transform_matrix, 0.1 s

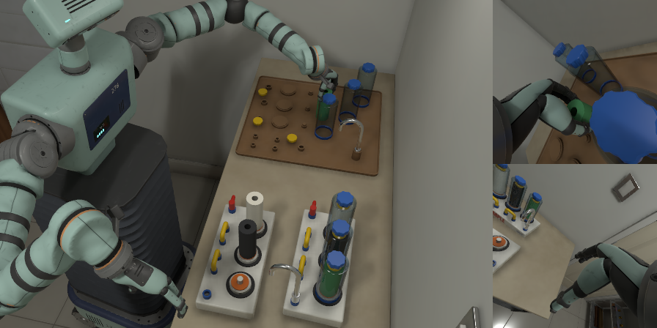R 471 -403 1128, 0 0 -100, 100 0 0, 81, tips 13 -10 103, 18 89 104, 3 90 105. L 546 500 921, 0 0 -100, -34 -94 0, 39, tips 13 -9 105, 18 -60 106, 4 -62 105. Base. Camera 764 -700 1906, -26 62 -74, 93 38 0
right matrix: 0.000 1.000 -0.003 0.471 1.000 0.000 0.000 -0.403 0.000 -0.003 -1.000 1.128; gripper: 0.081; thumb: 0.013 -0.010 0.103; index: 0.018 0.089 0.104; middle: 0.003 0.090 0.105
left matrix: 0.940 -0.340 -0.005 0.546 -0.340 -0.940 0.000 0.500 -0.005 0.001 -1.000 0.921; gripper: 0.039; thumb: 0.013 -0.009 0.105; index: 0.018 -0.060 0.106; middle: 0.004 -0.062 0.105
base: 0.000 0.000 0.000

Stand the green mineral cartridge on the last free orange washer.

right matrix: 0.000 1.000 -0.002 0.471 1.000 0.000 0.001 -0.403 0.001 -0.002 -1.000 1.128
left gripper: 0.022; thumb: 0.013 -0.019 0.103; index: 0.017 -0.056 0.104; middle: 0.004 -0.059 0.105
